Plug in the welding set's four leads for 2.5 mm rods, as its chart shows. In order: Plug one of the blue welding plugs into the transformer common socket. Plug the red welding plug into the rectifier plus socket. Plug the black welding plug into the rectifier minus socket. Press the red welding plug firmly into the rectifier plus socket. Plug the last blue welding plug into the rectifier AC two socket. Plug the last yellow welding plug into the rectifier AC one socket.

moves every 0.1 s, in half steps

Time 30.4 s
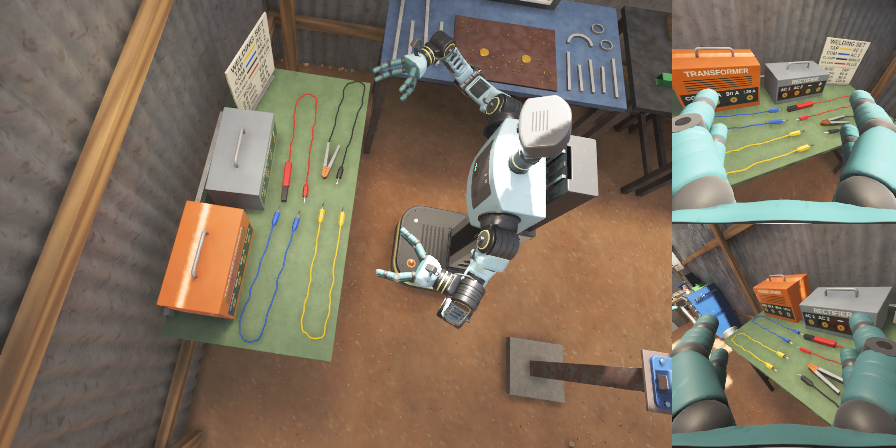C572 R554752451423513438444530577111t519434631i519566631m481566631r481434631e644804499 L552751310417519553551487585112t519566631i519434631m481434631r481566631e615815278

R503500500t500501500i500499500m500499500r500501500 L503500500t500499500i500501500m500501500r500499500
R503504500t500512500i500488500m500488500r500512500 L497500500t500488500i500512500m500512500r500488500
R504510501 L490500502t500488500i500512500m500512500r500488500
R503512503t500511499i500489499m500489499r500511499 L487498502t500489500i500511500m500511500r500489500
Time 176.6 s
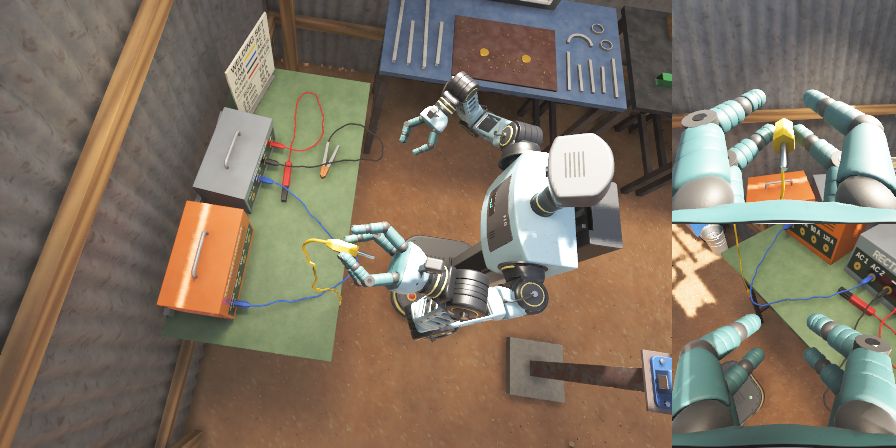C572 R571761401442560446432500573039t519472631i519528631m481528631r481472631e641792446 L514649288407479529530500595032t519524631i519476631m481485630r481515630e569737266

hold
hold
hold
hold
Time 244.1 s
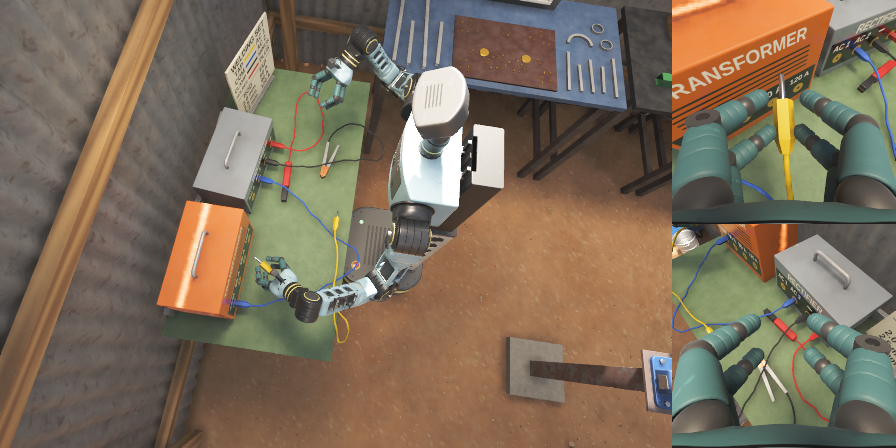C572 R499761440441560446432500574039t519472631i519528631m481528631r481472631e569792485 L461795309439554558569500572027t519521631i519479631m481486629r481517631e553808299

L518584591488514486500
L519586587486512485500
L519590584485512487500e530510530
L520594580485512487500e529510531
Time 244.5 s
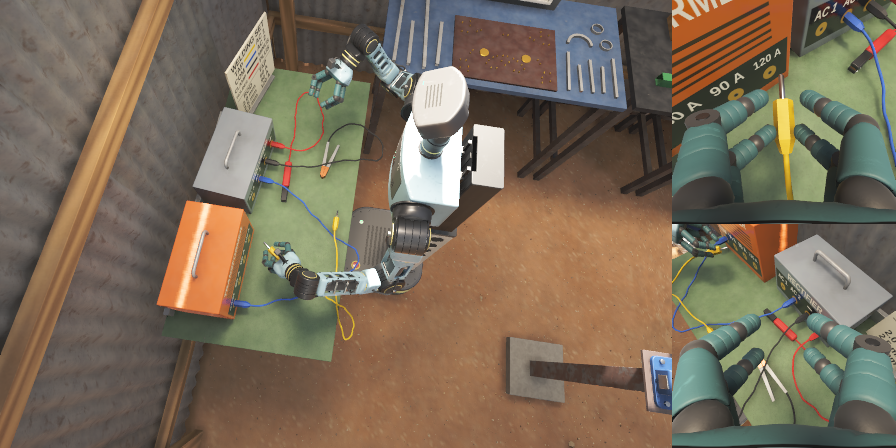C572 R499761440441560446432500574039t519472631i519528631m481528631r481472631e569792485 L464811325449564557574500567027t519521631i519479631m481486629r481517631e559810304

L518596575485510487500
L516602569485508487500
L514604559487506488500
L512592543490504491500
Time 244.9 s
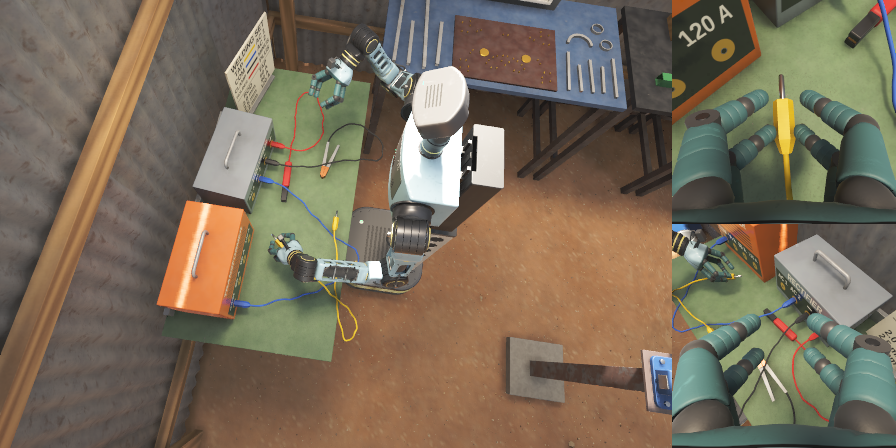C572 R499761440441560446432500574039t519472631i519528631m481528631r481472631e569792485 L467830337457573553578500563027t519521631i519479631m481486629r481517631e564811309

L509574526493502493500
L506556514
L503542505
L501530501
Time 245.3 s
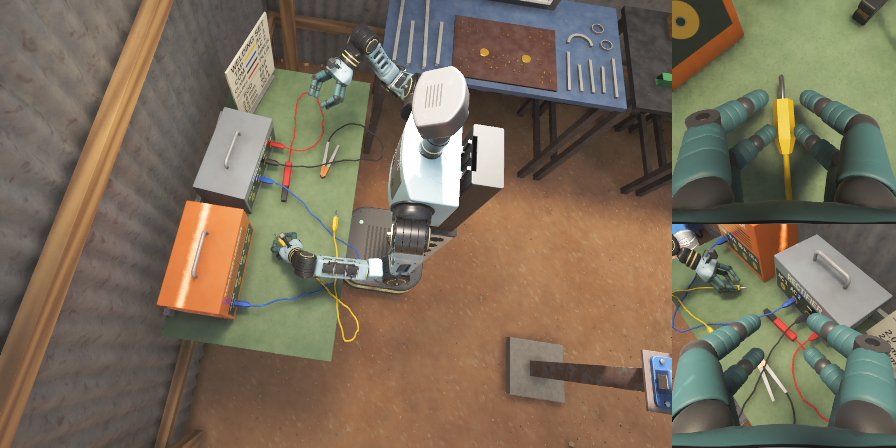C572 R499761440441560446432500574039t519472631i519528631m481528631r481472631e569792485 L468840340459575552578499563027t519521631i519479631m481486629r481517631e566811311

L501522499
L503512500
hold
L501500499499500499500
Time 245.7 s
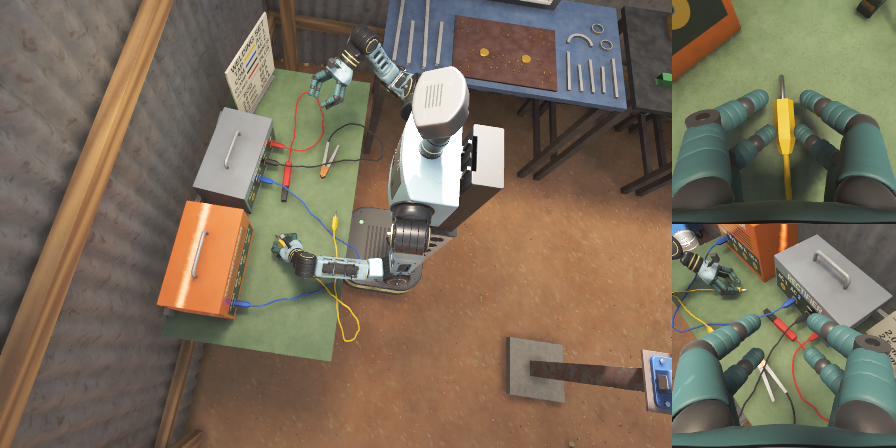C572 R499761440441560446432500574039t519472631i519528631m481528631r481472631e569792485 L468843340459575552578500563027t519521631i519479631m481486629r481517631e566811311

hold
hold
Lm500504497r500497498
Lm500486499r500512499
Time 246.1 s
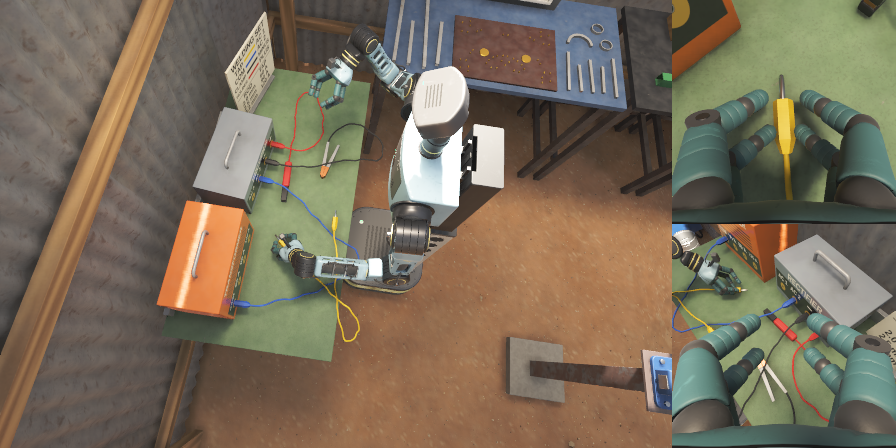C572 R499761440441560446432500574039t519472631i519528631m481528631r481472631e569792485 L468843340459576551578499563027t519521631i519479631m481485629r481518630e566811311

Lm500488498r500515499
Lm500487498r500515499
Lm500496501r500502500
Lm500501503r500495501
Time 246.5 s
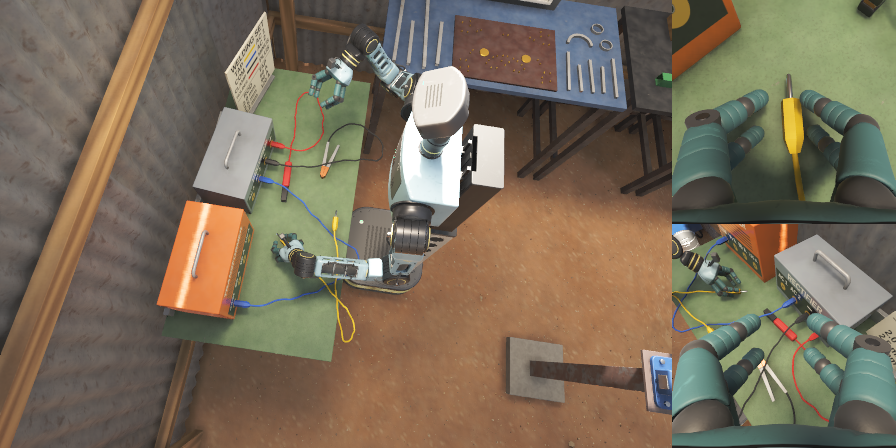C572 R499761440441560446432500574039t519472631i519528631m481528631r481472631e569792485 L468843340459576551578499563027t519521631i519479631m481473628r481530630e566811311

Lm500504503r500492501
Lm500504503r500494501
hold
hold
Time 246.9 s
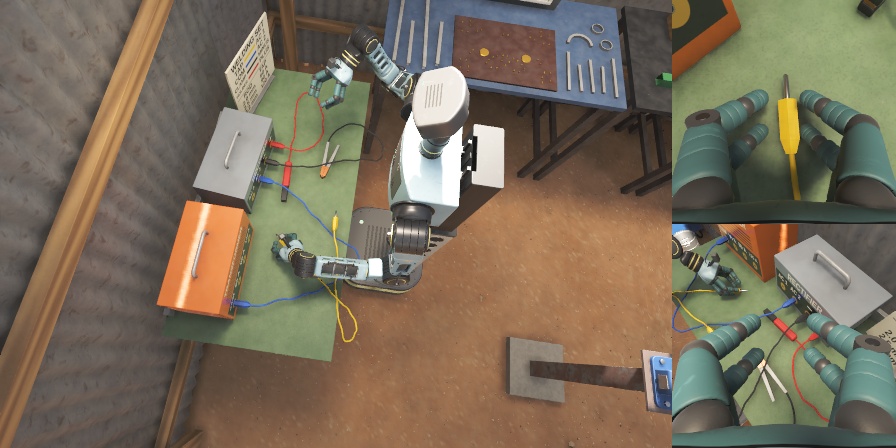C572 R499761440441560446432500574039t519472631i519528631m481528631r481472631e569792485 L468843340459576551578499563027t519521631i519479631m481477631r481523631e566811311

Lm500501500
hold
hold
hold
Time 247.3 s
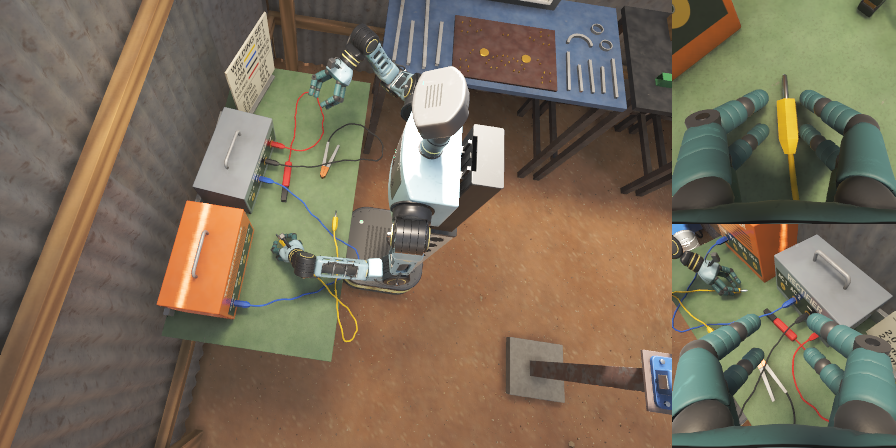C572 R499761440441560446432500574039t519472631i519528631m481528631r481472631e569792485 L468843340459576551578499563027t519521631i519479631m481477631r481523631e566811311

L505500497506500505500t500498500i500502500m500503500r500497500
L510500492512496511500t500493498i500511497m500511497r500489497
L515500486518494516500t500499500i500501500m500502500r500497500
L516498485519492517500t500491497i500514495m500513495r500486495
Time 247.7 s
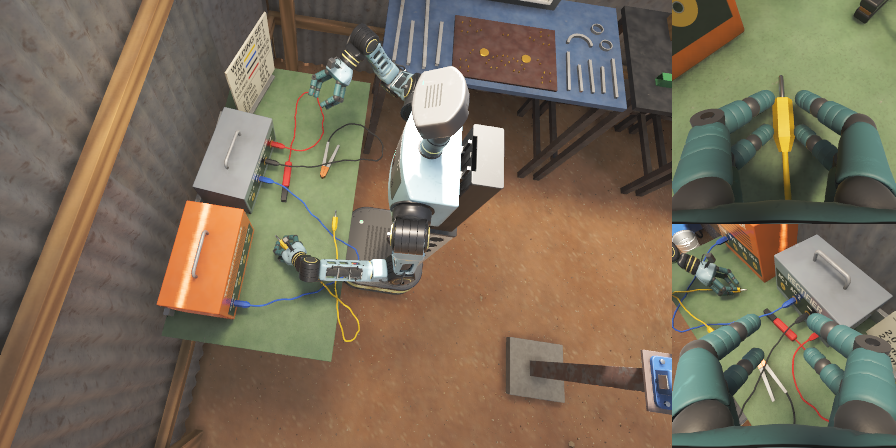C572 R499761440441560446432500574039t519472631i519528631m481528631r481472631e569792485 L469843338453569556577500564018t519518630i519484630m481482630r481518630e570811311

L515498486516494515500t500502501i500496501m500498501r500502501
L511500491512496511500t500503501m500497501
L507500495m500496502r500504502
L503500497503498503500
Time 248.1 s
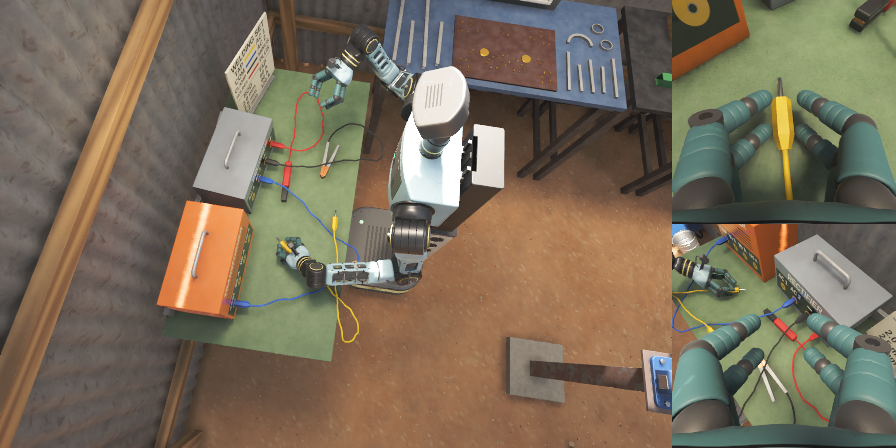C572 R499761440441560446432500574039t519472631i519528631m481528631r481472631e569792485 L470843337448562559575500566021t519519631i519482630m481480631r481519631e575810312

Lm500499500r500501500
Lm500501500
hold
hold
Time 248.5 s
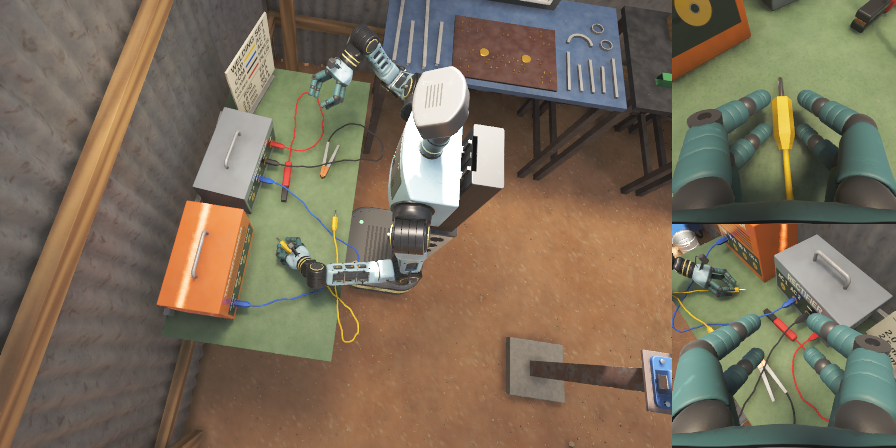C572 R499761440441560446432500574039t519472631i519528631m481528631r481472631e569792485 L470843337448561559575500567023t519519631i519481631m481480631r481520631e575810312

hold
L507500495
L510500492
L512500489
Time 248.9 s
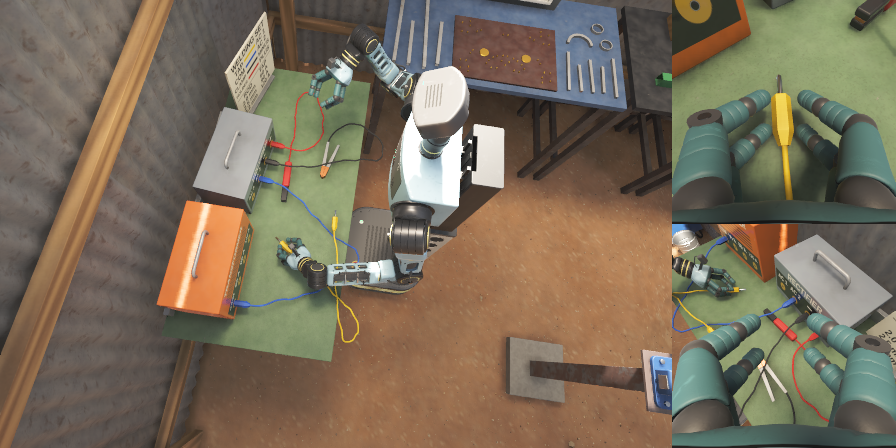C572 R499761440441560446432500574039t519472631i519528631m481528631r481472631e569792485 L471843336448562559575500567023t519519631i519481631m481480631r481520631e576810312

L511500491
hold
hold
hold
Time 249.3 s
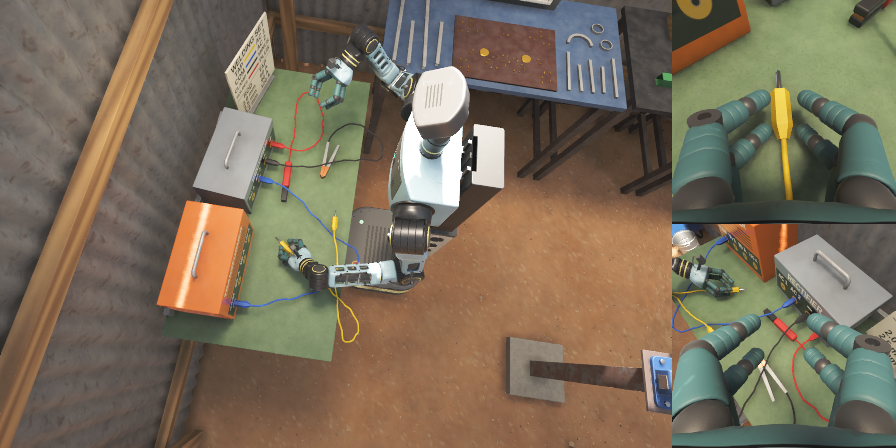C572 R499761440441560446432500574039t519472631i519528631m481528631r481472631e569792485 L472843335448561559575500566023t519519631i519481631m481480631r481520631e577810312

hold
hold
Lm500517496r500483497
Lm500524490r500476490
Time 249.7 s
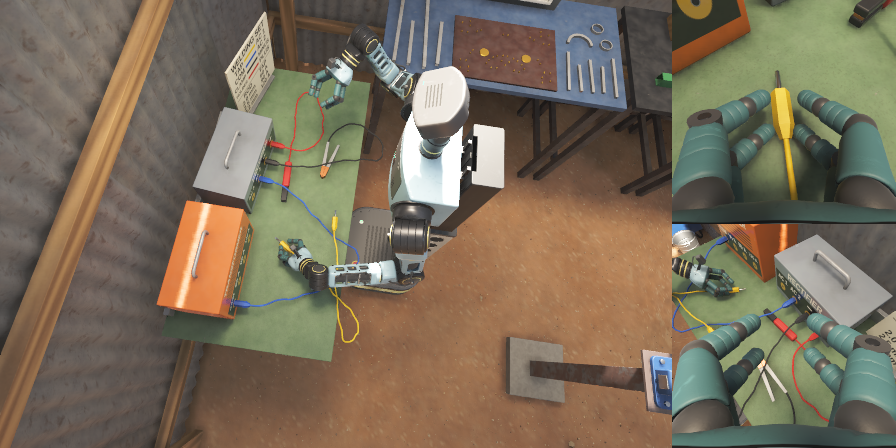C572 R499761440441560446432500574039t519472631i519528631m481528631r481472631e569792485 L472843335448562559575500566023t519519631i519481631m481485631r481515631e577810312

Lm500524489r500477489
Lm500523488r500477488
Lr500477488
hold
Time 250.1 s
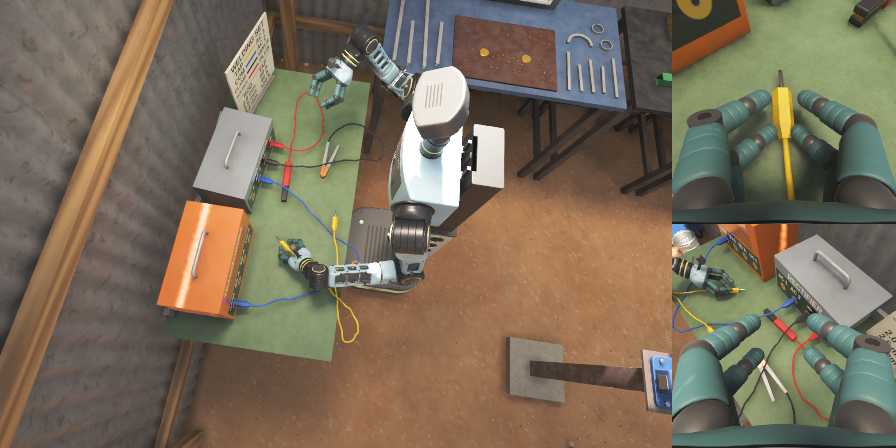C572 R499761440441560446432500574039t519472631i519528631m481528631r481472631e569792485 L472843335448562559575500567023t519519631i519481631m481486630r481514630e577810312

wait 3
L501490484500502500500
L501480469500504500500
L497464449499504499500
L494450438499500499500
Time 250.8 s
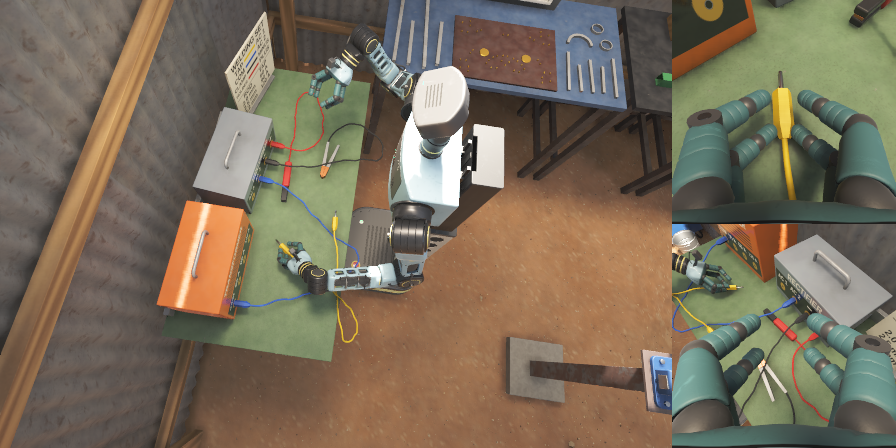C572 R499761440441560446432500574039t519472631i519528631m481528631r481472631e569792485 L472840331449562560576500565023t519519631i519481631m481486630r481514630e576810309

L484438437497490497500
L479434446496478496500
L473442467496468496500
L472456489496464496500
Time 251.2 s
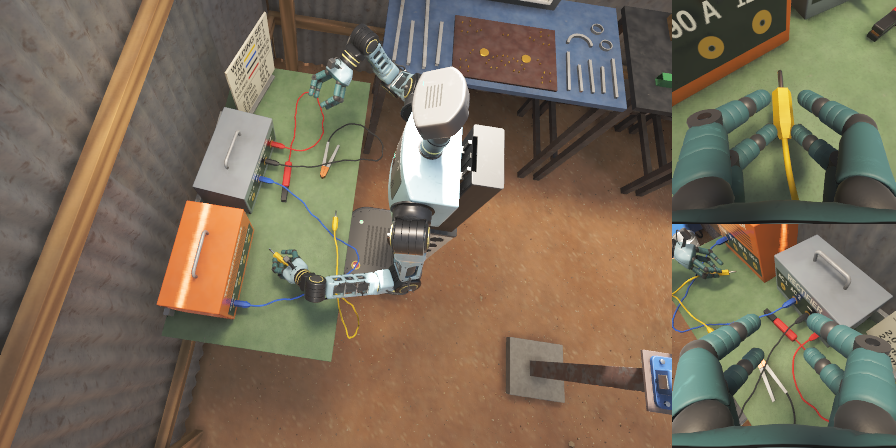C572 R499761440441560446432500574039t519472631i519528631m481528631r481472631e569792485 L468829321444565552568500573023t519519631i519480631m481486630r481514630e572810305

L476472506497460497500
L480482514499460499500
L484490515500458500500
L488496513500460500500
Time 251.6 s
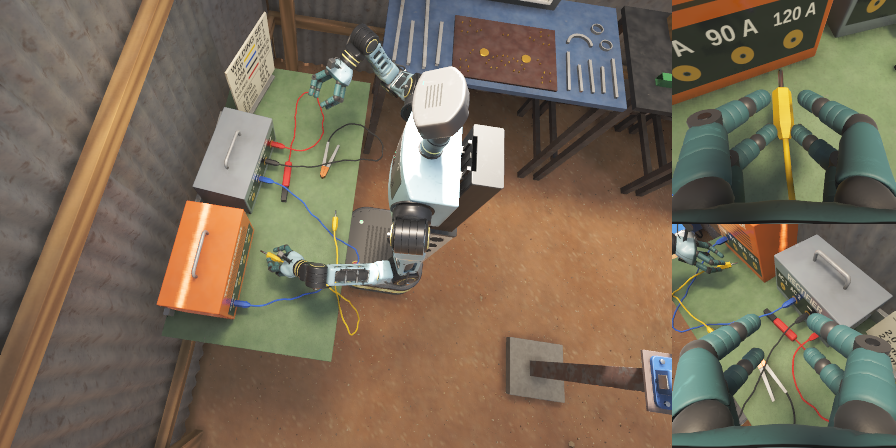C572 R499761440441560446432500574039t519472631i519528631m481528631r481472631e569792485 L463825322434566536548500588023t519519631i519480631m481486630r481514630e572811312

L493504507500460500500
L497512500501460501500
L502518491500464503500
L508520485500470503500
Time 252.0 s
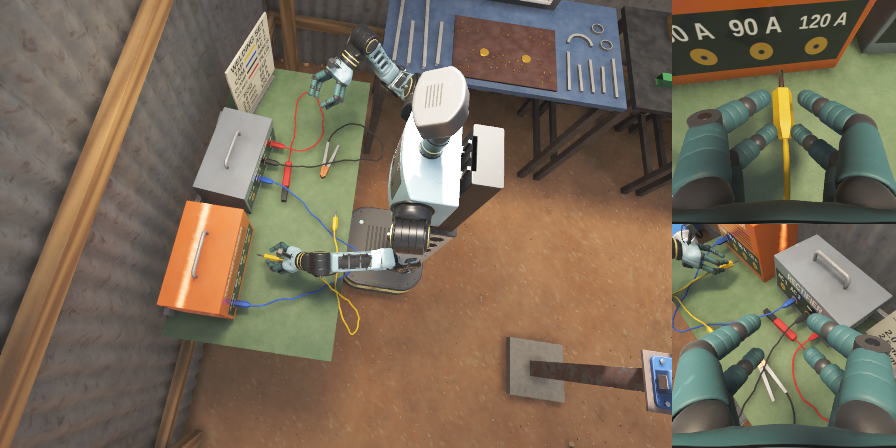C572 R499761440441560446432500574039t519472631i519528631m481528631r481472631e569792485 L462827322427566519525499597023t519519631i519480631m481486630r481514630e575811323

L510520482500478503500
L510516482500484503500e522494512
L509512487
hold
